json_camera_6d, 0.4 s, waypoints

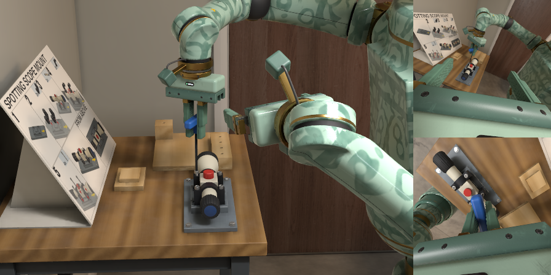R -23 -12 1407, 0 94 35, -90 -15 41, 15. L 91 -42 1015, -22 -19 96, 96 -20 18, 110. Base. Camera 666, -1 -93 -37
{"right": {"position": [-0.023, -0.012, 1.407], "rotation": [-0.435, 0.311, -0.845, -0.900, -0.152, 0.408], "gripper": 0.015}, "left": {"position": [0.091, -0.042, 1.015], "rotation": [-0.156, -0.962, -0.223, 0.963, -0.198, 0.182], "gripper": 0.110}, "base": [0.000, 0.000, 0.000]}

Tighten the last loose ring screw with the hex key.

{"right": {"position": [-0.024, -0.011, 1.408], "rotation": [-0.990, 0.039, -0.139, -0.143, -0.366, 0.920], "gripper": 0.000}, "left": {"position": [0.091, -0.042, 1.015], "rotation": [-0.155, -0.962, -0.222, 0.963, -0.198, 0.182], "gripper": 0.110}, "base": [0.000, 0.000, 0.000]}
